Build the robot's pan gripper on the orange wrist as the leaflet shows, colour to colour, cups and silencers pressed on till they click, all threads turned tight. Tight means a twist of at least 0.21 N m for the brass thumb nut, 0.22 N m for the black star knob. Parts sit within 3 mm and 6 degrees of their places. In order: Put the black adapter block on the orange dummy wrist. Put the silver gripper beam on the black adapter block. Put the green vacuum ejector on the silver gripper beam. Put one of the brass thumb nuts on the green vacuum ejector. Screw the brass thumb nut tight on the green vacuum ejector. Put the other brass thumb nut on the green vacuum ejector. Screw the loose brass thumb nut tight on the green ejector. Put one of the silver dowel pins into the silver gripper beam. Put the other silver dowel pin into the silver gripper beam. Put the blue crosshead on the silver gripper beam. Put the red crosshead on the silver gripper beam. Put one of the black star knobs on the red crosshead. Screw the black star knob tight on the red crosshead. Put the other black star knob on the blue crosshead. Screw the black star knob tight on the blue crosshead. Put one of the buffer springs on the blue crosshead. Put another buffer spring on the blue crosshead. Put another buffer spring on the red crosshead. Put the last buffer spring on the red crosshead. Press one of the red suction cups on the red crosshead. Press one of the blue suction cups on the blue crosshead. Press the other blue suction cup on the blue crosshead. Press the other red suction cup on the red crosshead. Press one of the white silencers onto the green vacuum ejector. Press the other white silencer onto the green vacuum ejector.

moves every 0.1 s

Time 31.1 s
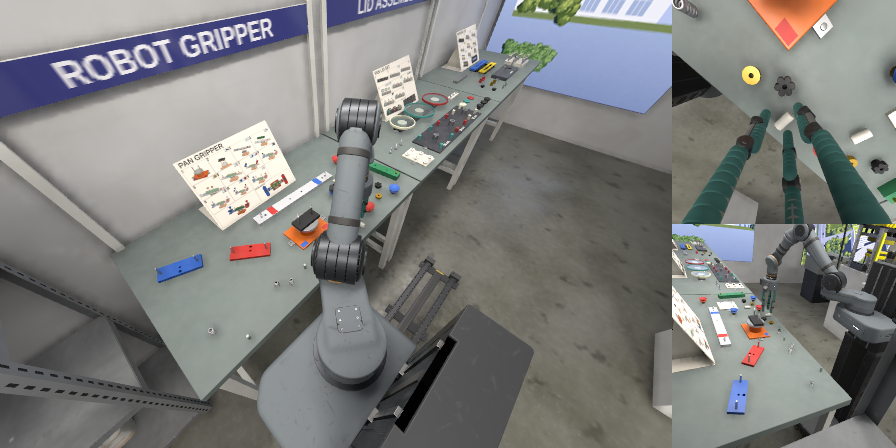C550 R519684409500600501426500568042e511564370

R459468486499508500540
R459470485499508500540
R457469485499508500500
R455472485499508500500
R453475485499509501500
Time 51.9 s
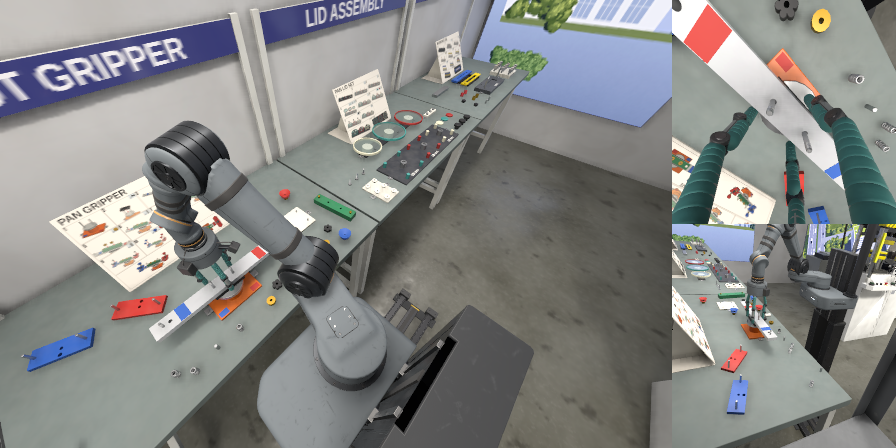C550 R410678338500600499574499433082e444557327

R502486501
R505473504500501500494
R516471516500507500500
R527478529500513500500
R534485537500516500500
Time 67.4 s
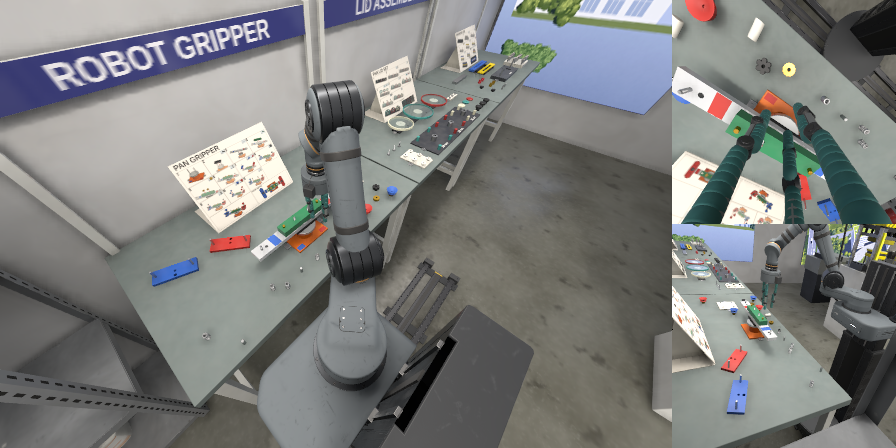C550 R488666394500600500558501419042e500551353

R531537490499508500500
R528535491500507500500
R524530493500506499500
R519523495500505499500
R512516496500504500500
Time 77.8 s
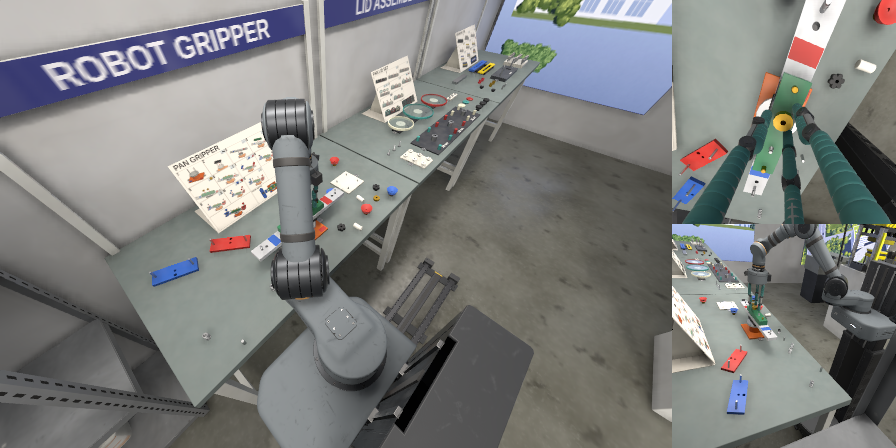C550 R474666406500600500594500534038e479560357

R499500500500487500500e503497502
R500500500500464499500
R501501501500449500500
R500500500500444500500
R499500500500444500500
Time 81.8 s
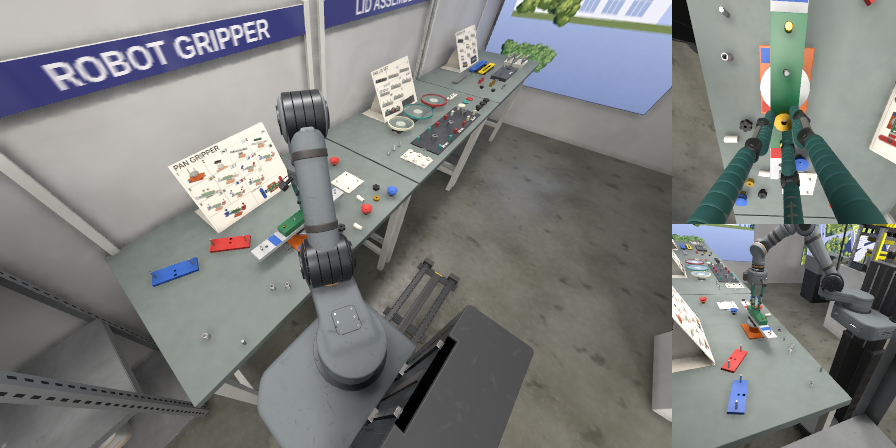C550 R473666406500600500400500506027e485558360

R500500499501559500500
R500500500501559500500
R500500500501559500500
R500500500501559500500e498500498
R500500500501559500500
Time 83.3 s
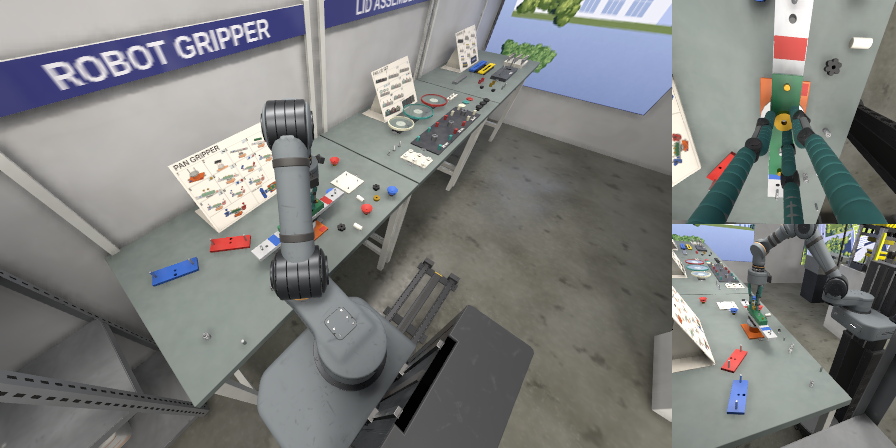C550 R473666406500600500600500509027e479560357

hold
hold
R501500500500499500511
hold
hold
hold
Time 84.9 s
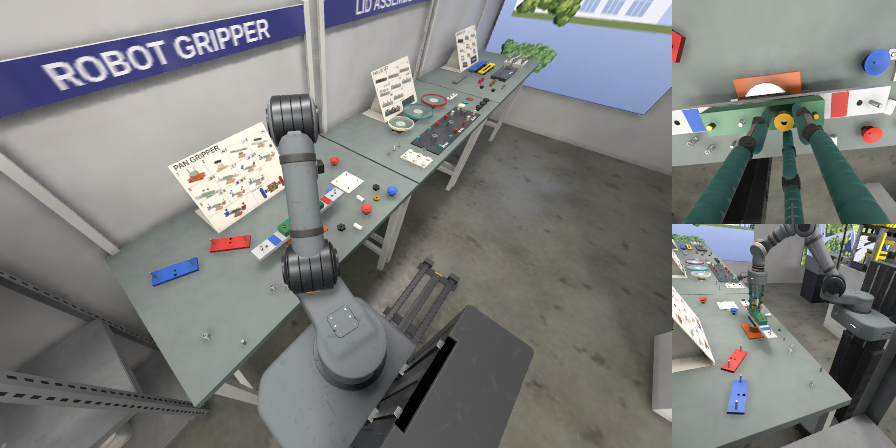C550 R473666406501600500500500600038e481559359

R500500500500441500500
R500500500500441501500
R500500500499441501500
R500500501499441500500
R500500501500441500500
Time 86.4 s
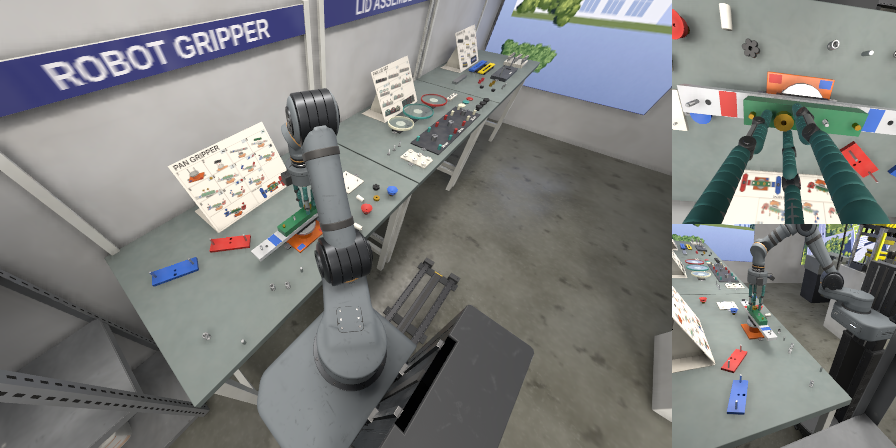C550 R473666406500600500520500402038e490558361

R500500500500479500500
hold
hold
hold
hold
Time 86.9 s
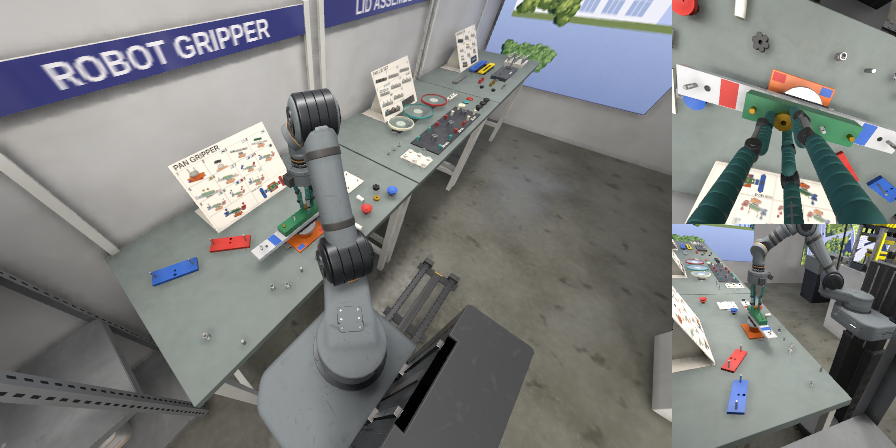C550 R473666406500600500530500405028e490558361

hold
hold
R500500501500513500500
R500500501500537500500
R500500501500554500500
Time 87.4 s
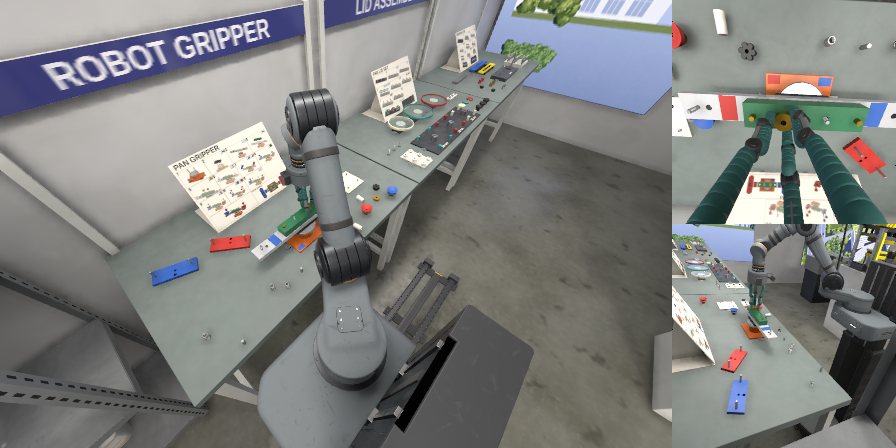C550 R473666406500600500494500400027e489558361

R500500500500559501500
R500500500501558501500
R500500500500559500500
R500500500500560500500
R501500500501559500500
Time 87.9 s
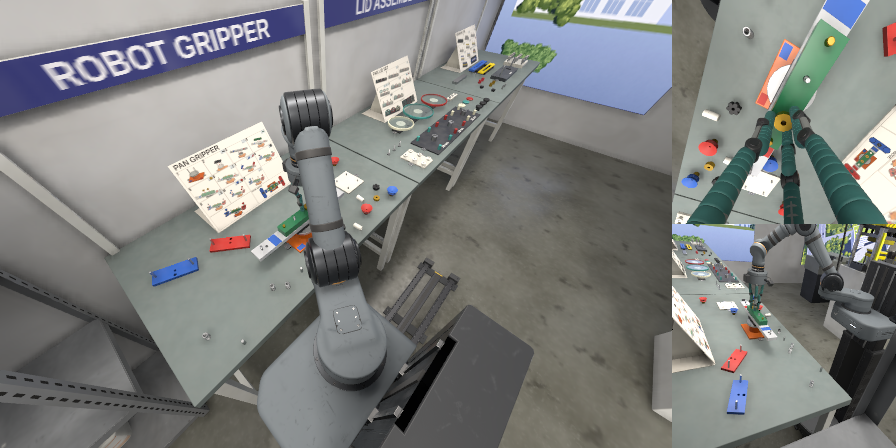C550 R473666406500600500412500452027e487558361

R501500500501559500500
R501500500501559500500
R501500500501558500500
R501500499501559500500
R501500499501559500500
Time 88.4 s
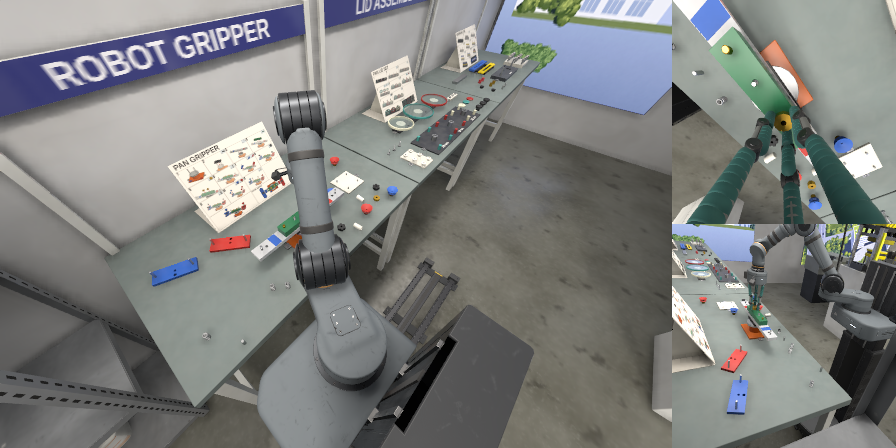C550 R473666406500600500425500567027e484558360

R500500499501559500500
R500500499501560500500
R500500499501559500500
R500500499500558500500
R500500499500559500500
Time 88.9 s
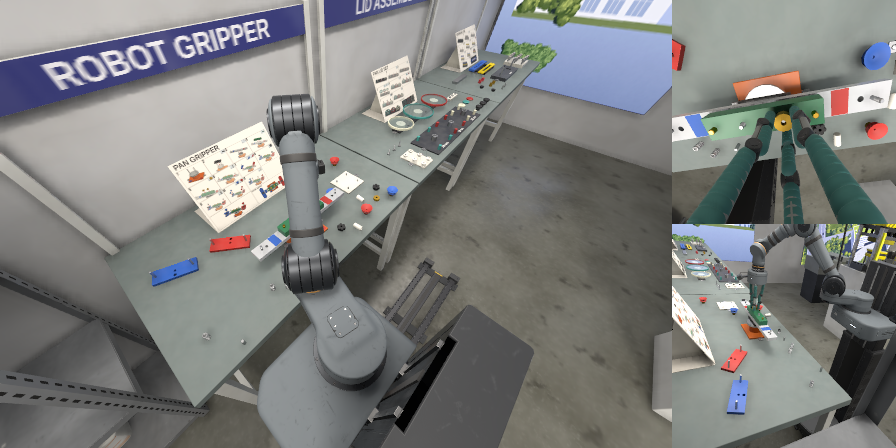C550 R473666406500600500528500596027e481559359

R500500499500559499500
R500500499500559499500e497500499
R500500499500559500500
R500500499500558500500
R500500499500546500500
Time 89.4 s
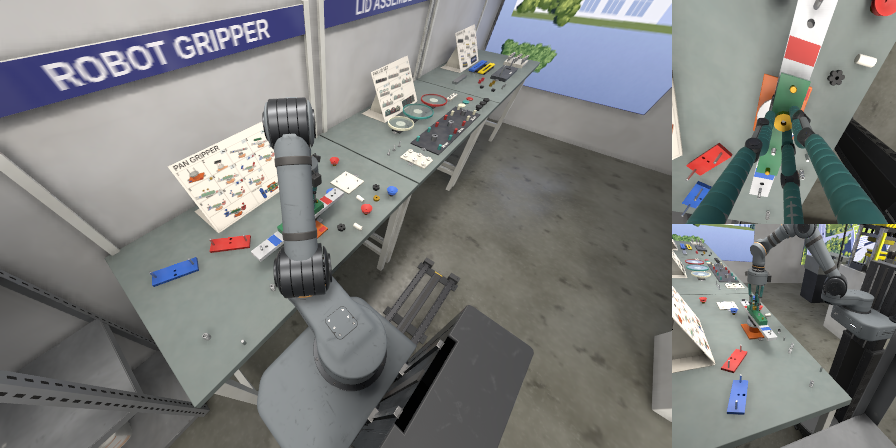C550 R473667406500600500598500519027e479560358

R500500500500522500500
hold
hold
R500500500500500500511
hold
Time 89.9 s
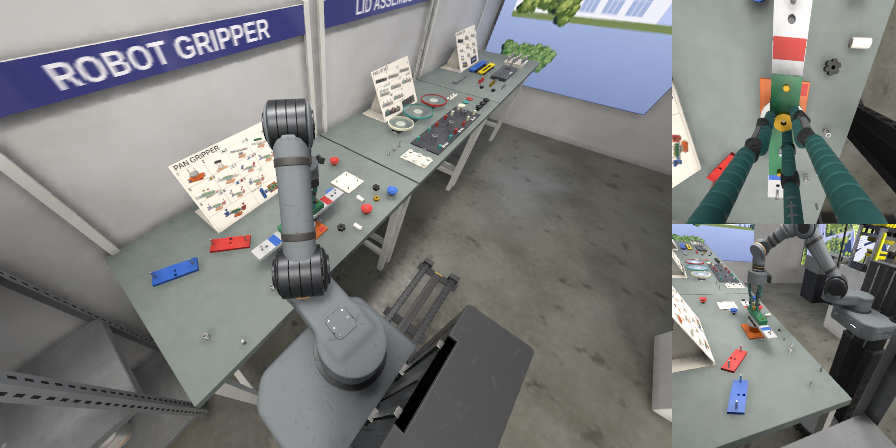C550 R473667406500600500600500508028e479560358

hold
hold
R500500500500496500500
R500500500500475499500
R500500500500452499500
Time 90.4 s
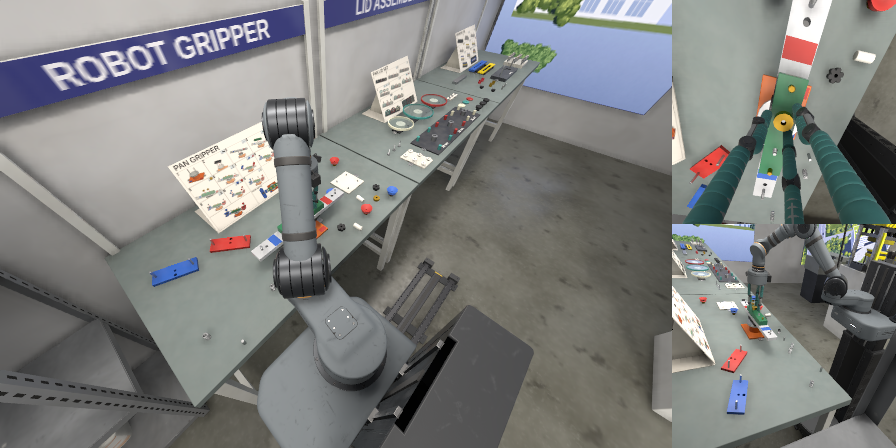C550 R473667406501600500594500533038e479560358

R500500500500442500500
R500500500500441501500
R500500500500442500500
R500500500500442500500
R500500500499441500500
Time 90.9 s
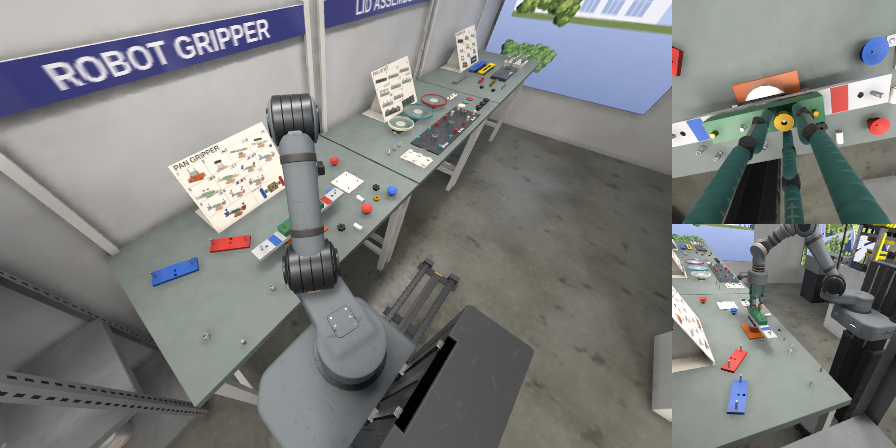C550 R473667406500600501522499597038e481559359

R500500500499441500500
R500500500500442500500
R500500500500442500500
R500500500499441500500
R500500500499441500500
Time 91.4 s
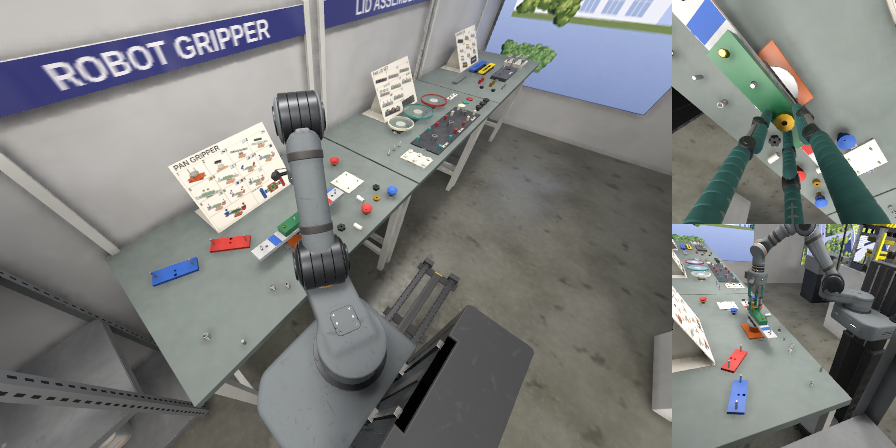C550 R473667406501600500422500562038e483558360

R500500501499441500500
R500500500500441500500
R500500500500441501500
R500500500499441500500
R500500500499441500500
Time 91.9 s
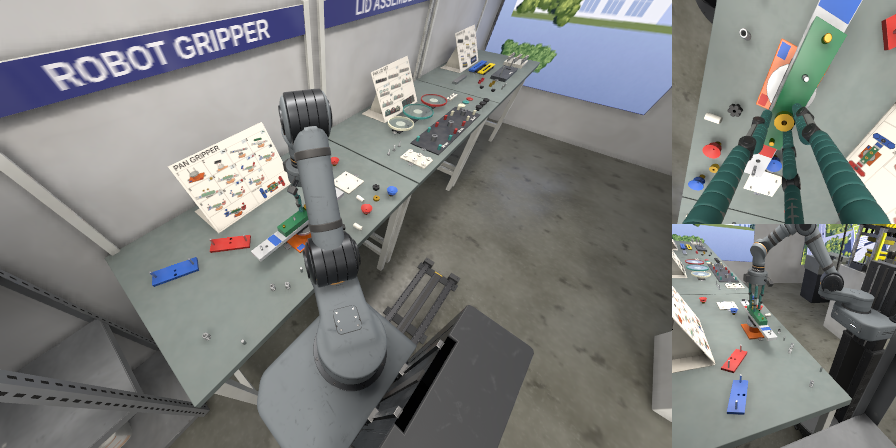C550 R473667406500600500416500446038e486558361

R500500500499440500500
R500500500500442500500
R500500500500442500500
R500500500499441500500
R500500500499445500478
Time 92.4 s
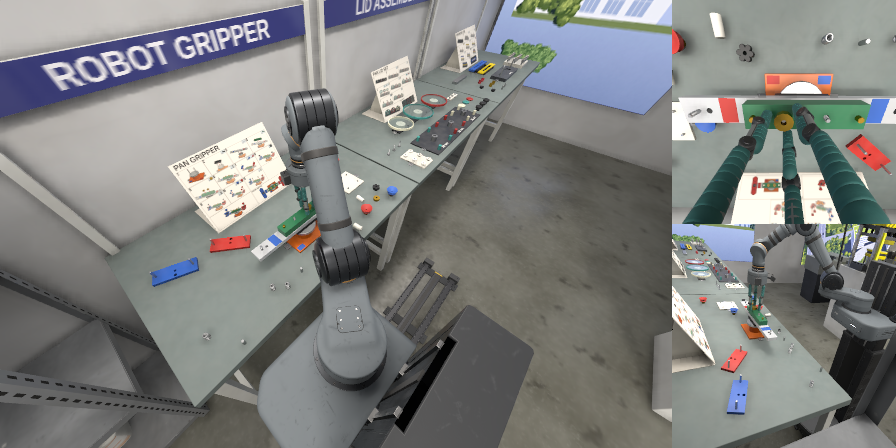C550 R473667406500600500511500401038e489558361

R500500500500466500500
hold
hold
hold
R499500500500500500500
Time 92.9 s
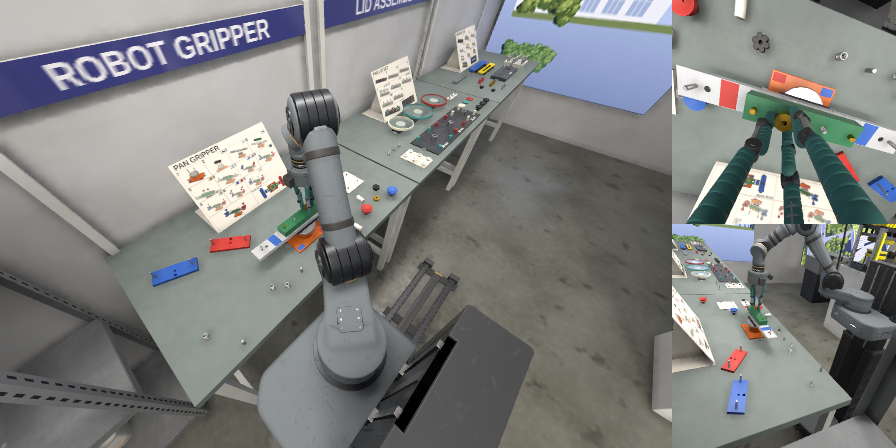C550 R474667406500600500530500405028e490558361

R499500500500504500500
R499500500500525500500
R499500500500547500500
R499500500500557501500
R499500500500559501500
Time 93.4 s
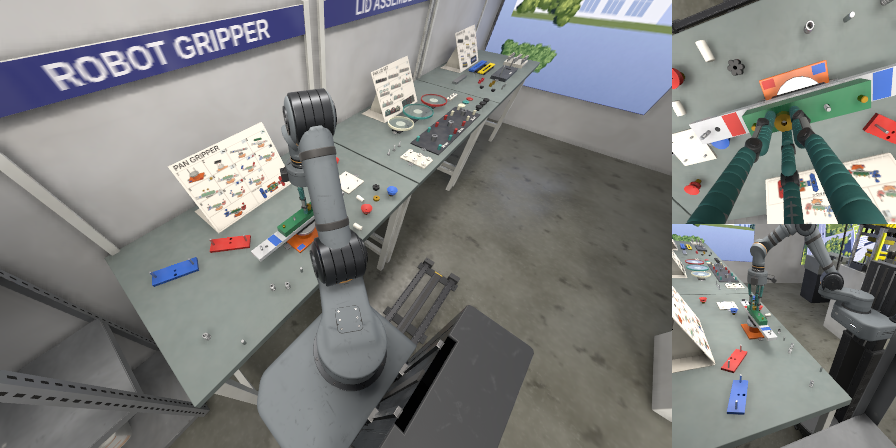C550 R473667406500600500462500408027e488558361

R499500500500559500500
R499500500501559500500
R500500500501560500500
R500500500501560500500
R500500500501558500500
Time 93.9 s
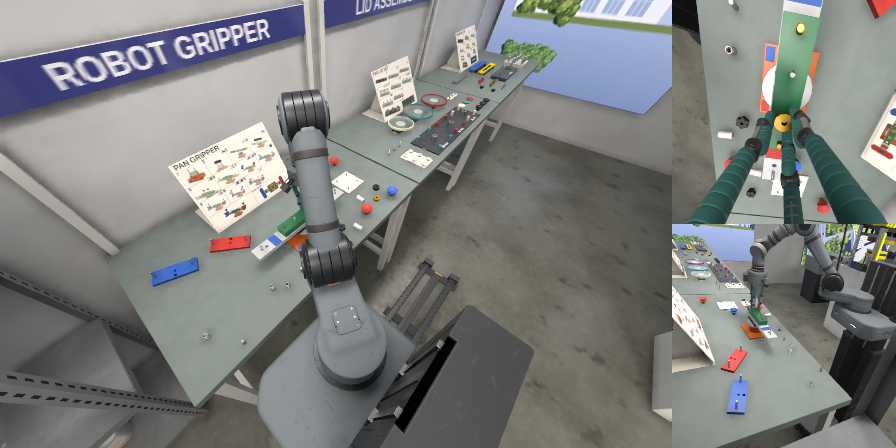C550 R473667406500600499401500484027e485558361

R500500500501559500500
R500500500501559500500
R500500500501560500500
R500500500501560500500e498500498
R501500500501558500500
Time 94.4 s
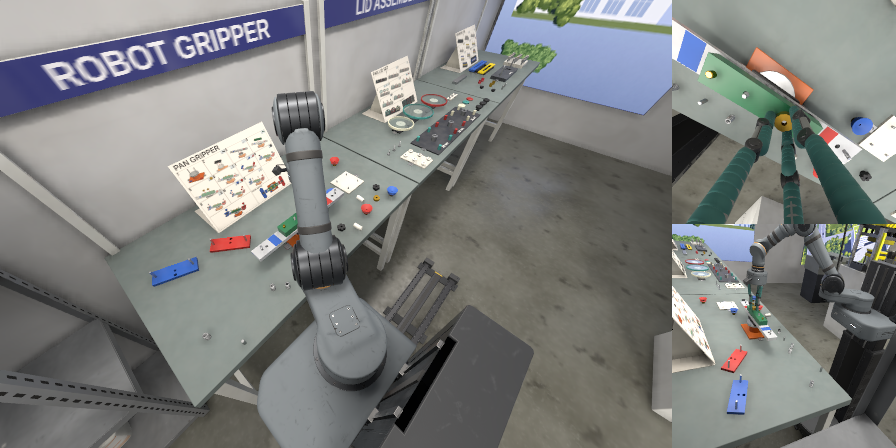C550 R473667406500600499442500582027e483558360

R501500500501559500500
R501500500501559499500
R501500500501560499500
R501500500501559499500
R501500499500559499500
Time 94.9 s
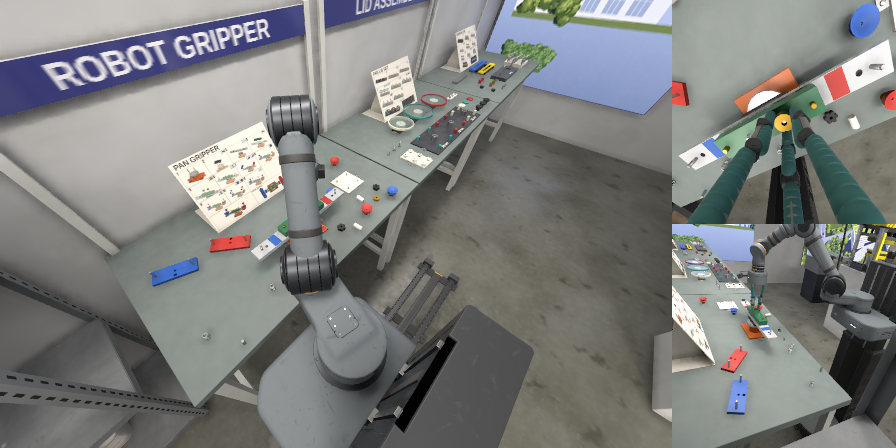C550 R473667406499600500558501581027e481559359

R501500499500558499500
R501500499500560499500
R501500499500556499500
R501500499500534499500
R501500499500512499500
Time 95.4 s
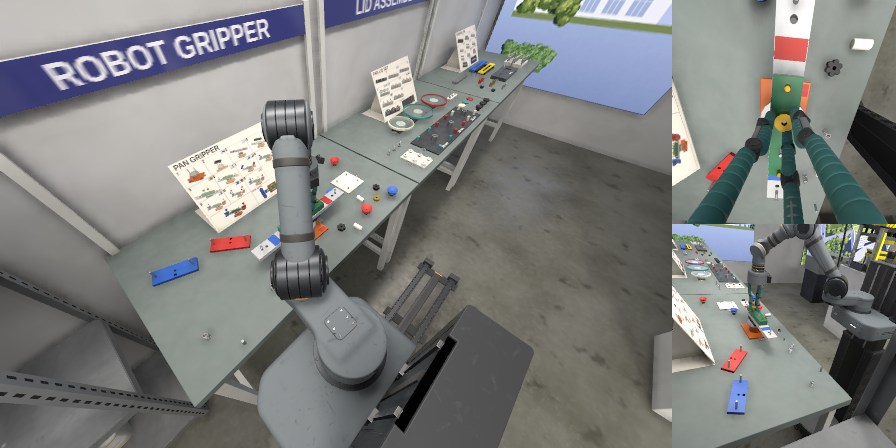C550 R473667406500600500600500508027e479561357

hold
hold
R501500499500499499511
hold
hold
hold
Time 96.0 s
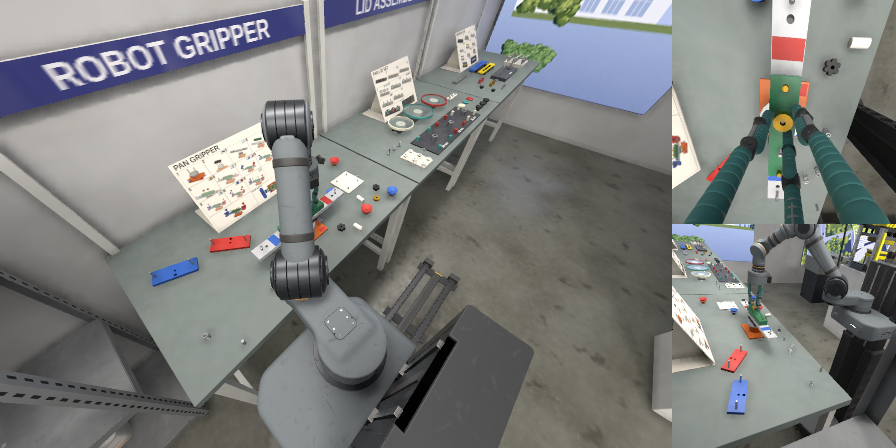C550 R474667406500600500600500508036e478561357

R499500500500495500500
R499500500500475500500
R500500500500453500500
R500500501500444500500
R500500500500442500500
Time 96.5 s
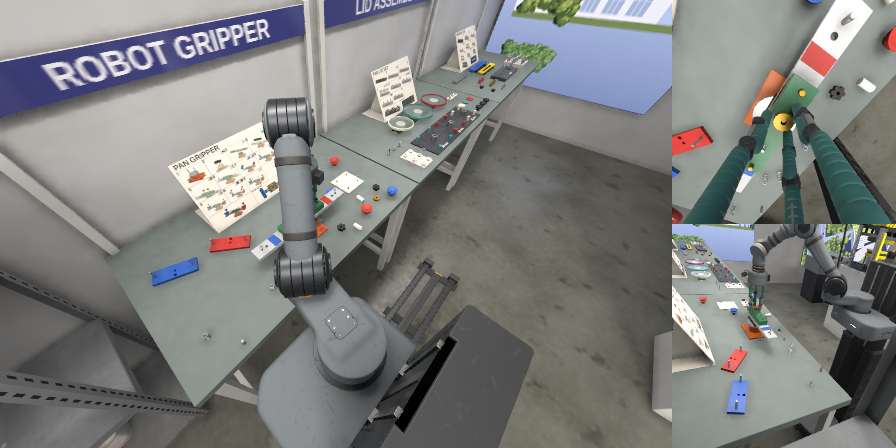C550 R473667406500600500579500562038e479560358

R500500500499441500500
R500500500499442500500
R500500501500441500500
R500500500500441500500
R500500500500442500500
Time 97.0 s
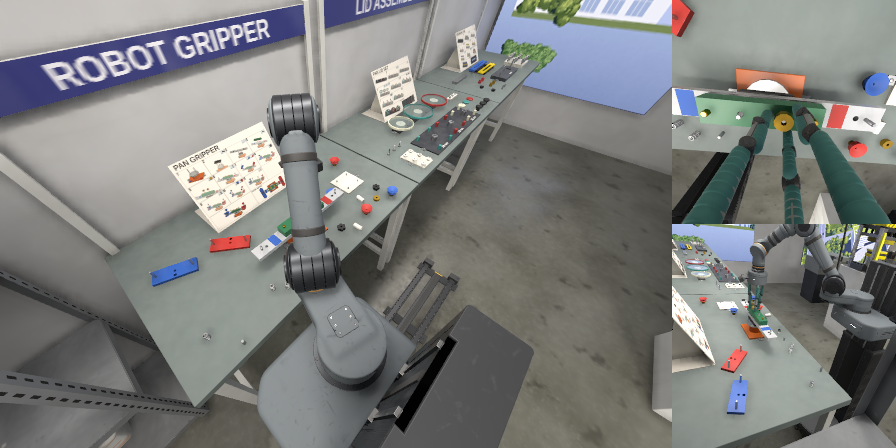C550 R473667406501600500479500598038e481559359

R500500500499442500500
R500500500499441500500
R500500500499441501500
R500500500500442501500e510498503
R500500500500442500500
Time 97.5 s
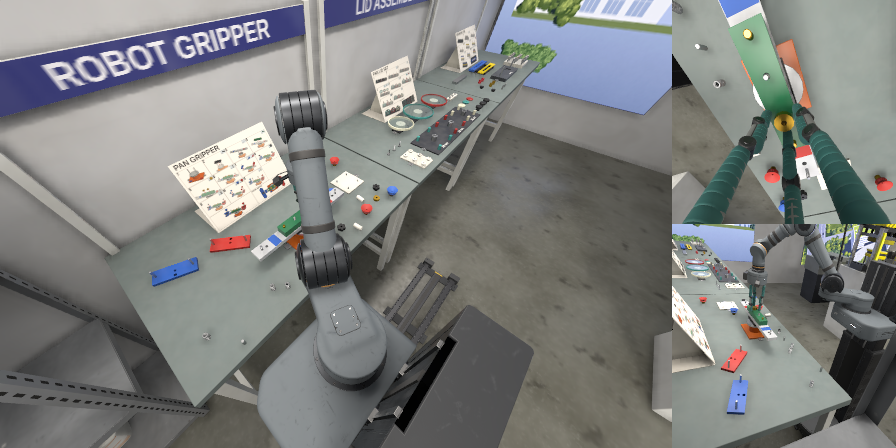C550 R473667406500600500403500524038e485558360

R500500500499442500500
R499500500499442500500
R500500500500441500500
R501500500500442500500
R500500500499441500500
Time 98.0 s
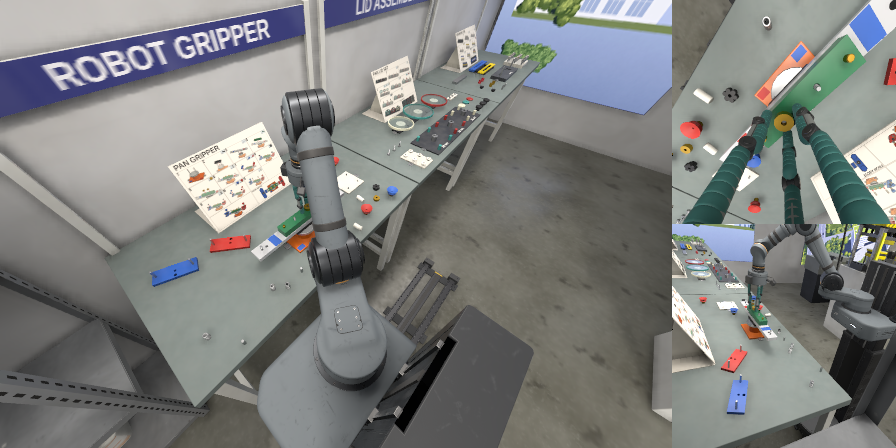C550 R473667406500600501436501423038e488558361

R500500500499441500500
R500500500500441500500
R500500500500441500500
R500500500499441500500
R500500500499441500500
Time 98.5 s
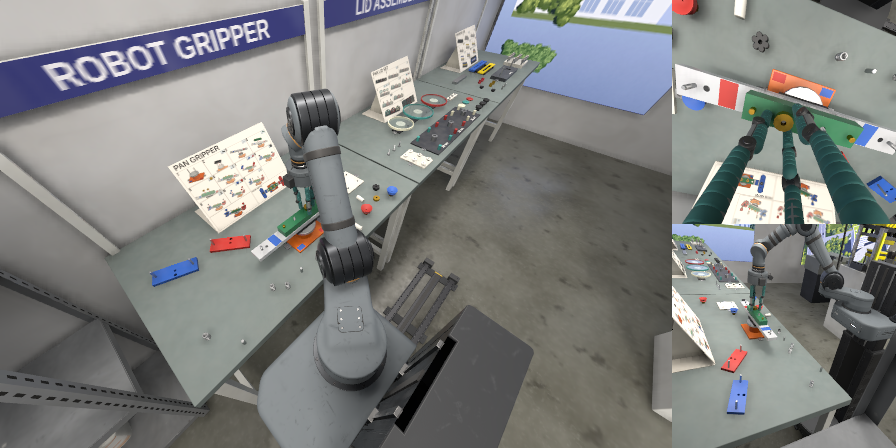C550 R473667406500600500541500409038e490559362

R500500501500442500500
R500500500500446500478
R500500499500466500500
R500500500500488500500
hold
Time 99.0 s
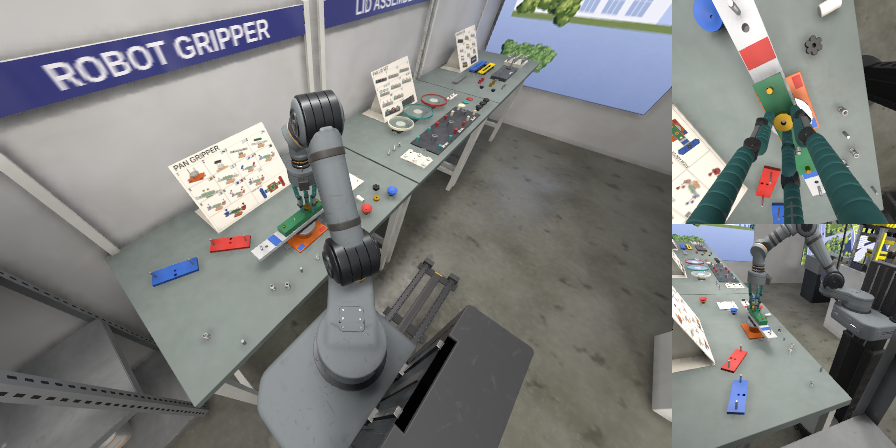C550 R473667406500600500592500461030e492559362

hold
hold
R500500500500504500500
R500500500500525500500
R500500500500547500500
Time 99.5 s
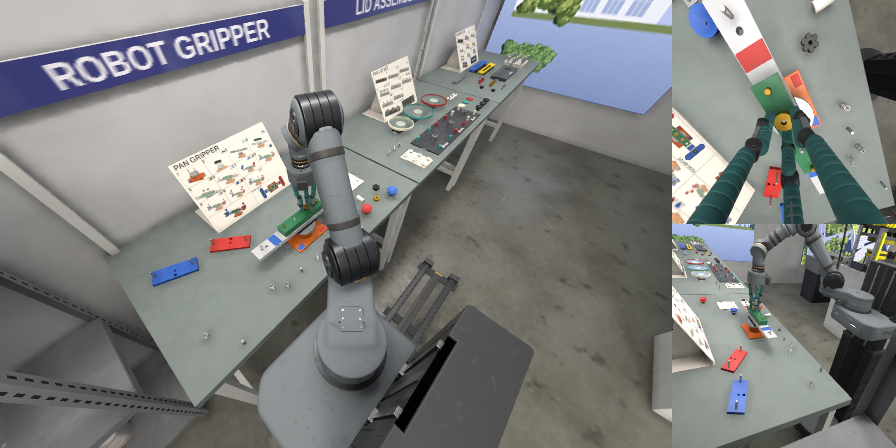C550 R473667406500600500585500447027e491559362

R500500500500557500500
R500500500500559500500
R500500500500559500500
R500500500501559500500
R500500500501558500500
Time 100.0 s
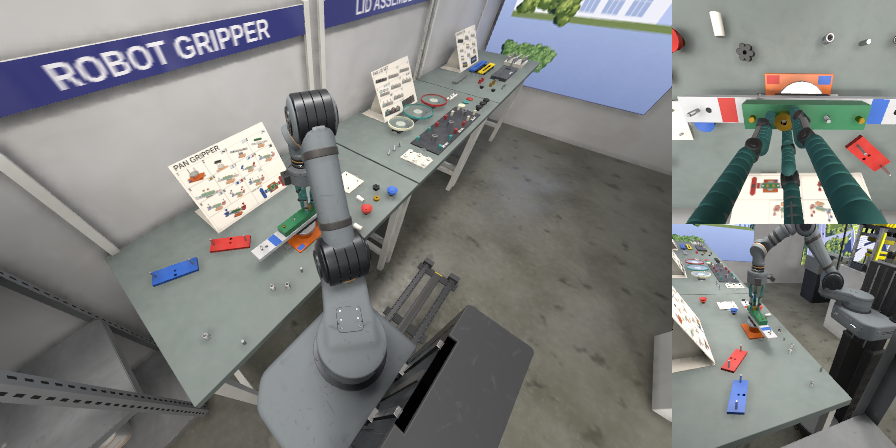C550 R473667406500600500490500400027e489558362

R500500500500559500500
R500500499500559500500
R500500499501559500500
R500500499501560500500
R500500499501558500500
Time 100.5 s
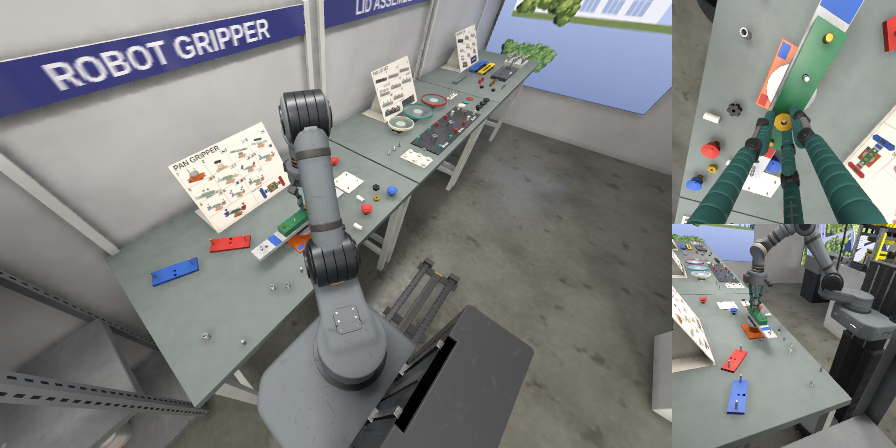C550 R473667406500600500406500466027e486558361

R500500499501559500500
R500500499501559500500
R500500499501558500500
R500500500501558500500
R500500500501559500500
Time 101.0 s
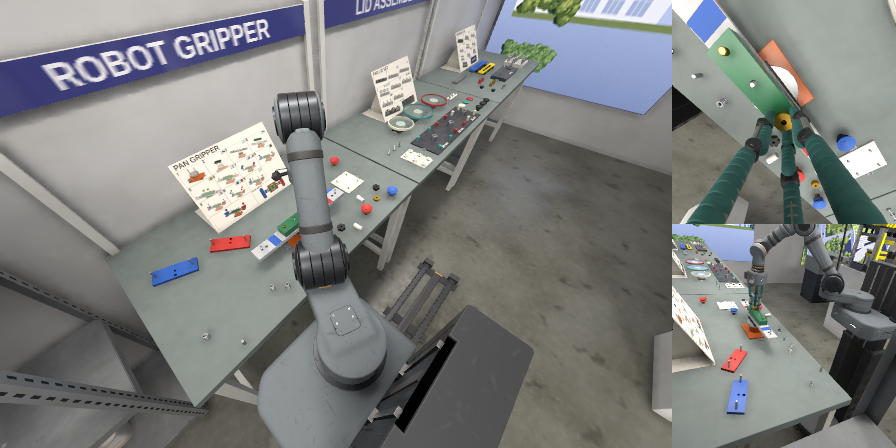C550 R474667406500600500421500561027e483558360

R500500500501555500500
R499500500501534500500
R500500500501512500500
hold
hold
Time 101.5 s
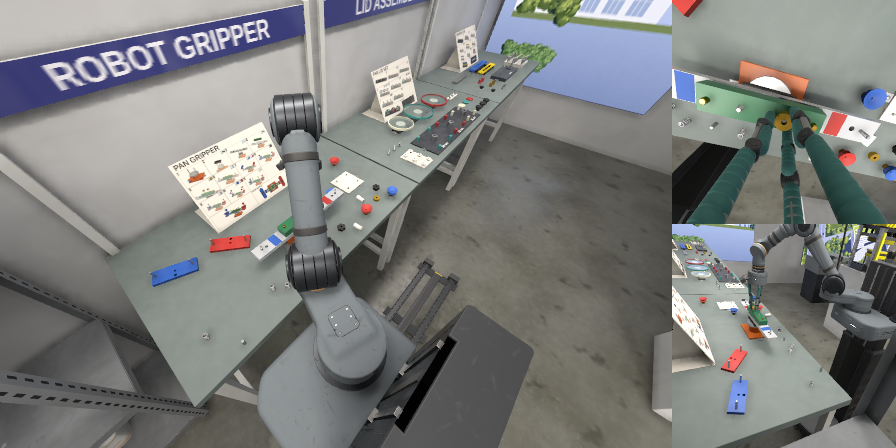C550 R473667406500600500473500596027e482559359

R500500500500514500500
R500500500500527500500
R500500500500532500500
R500500500500532500500
R500500500500532500500
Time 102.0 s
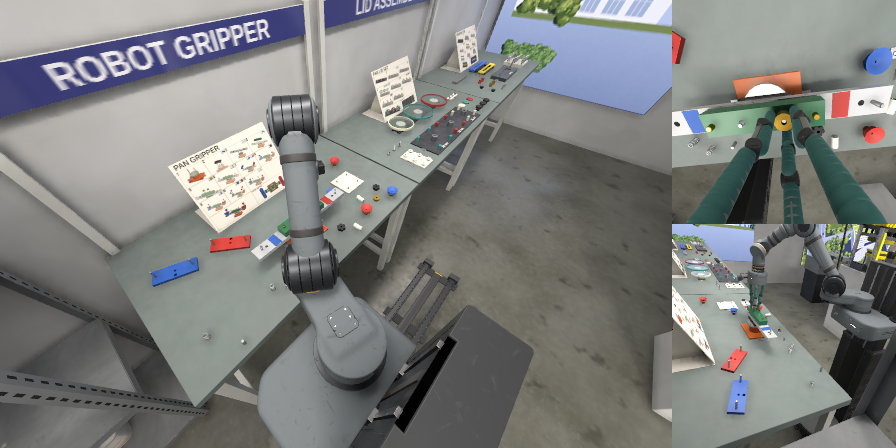C550 R473667406500600500518500598027e481559359

R500500500501532500500e500500500
R500500500501532500500
R500500500500532500500
R500500500500533500500
R500500500500531500500
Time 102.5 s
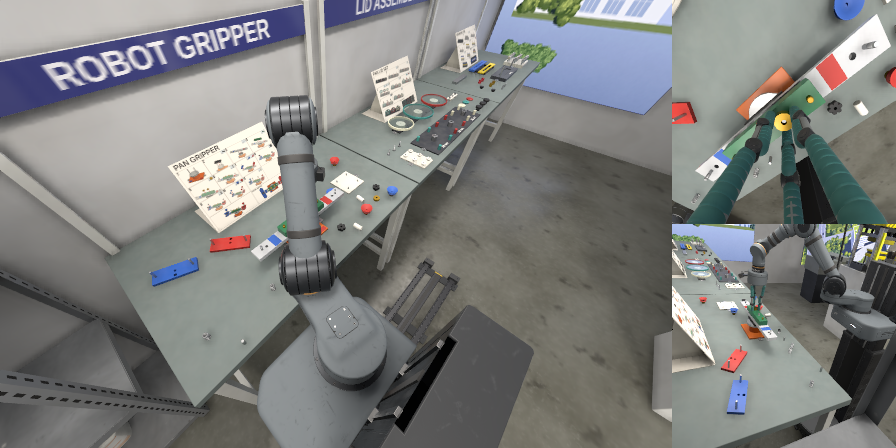C550 R473667406500600500570500571027e480559359

R500500500500520500500
hold
R501500500500503500500
hold
R501500500500502500511
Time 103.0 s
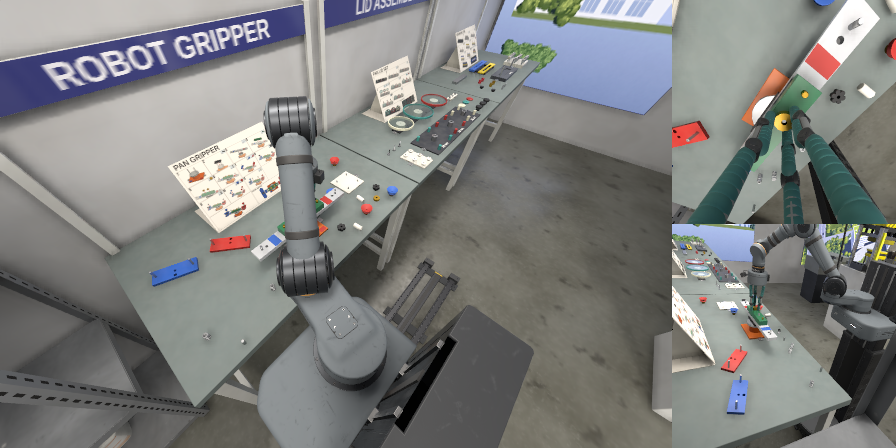C550 R473667406500600500581500559027e480560358

hold
hold
hold
hold
hold
hold
